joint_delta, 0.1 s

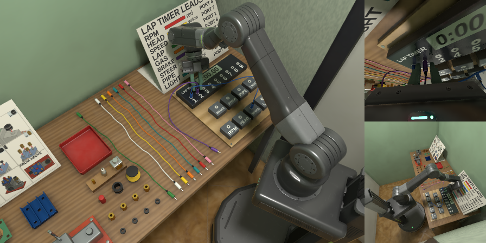R joints 23 65 56 15 92 -157, 545 -215 65, -37 45 -81, -77 -64 0, 20. Torso joints 497. Base. Camera 235 557 1042, 24 -50 -83, -89 -45 1

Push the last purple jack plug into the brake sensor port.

R500496500495496503500 B500500500
